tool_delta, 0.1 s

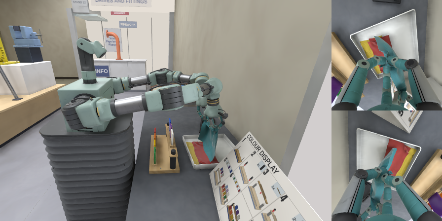R 269 412 769, 17 98 1, -97 17 16, 10, tips 0 -7 142, -18 -10 133, -8 7 142. L 252 411 923, 18 98 1, 94 -17 29, 3, tips 0 10 146, 6 -5 144, -9 -5 144. Base. Camera 617, 1 37 93, 100 -1 0

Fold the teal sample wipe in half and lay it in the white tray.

R496486518509498503490t500505497i500500499m508492494 L497515519492498500497t500489494i489508493m511506493
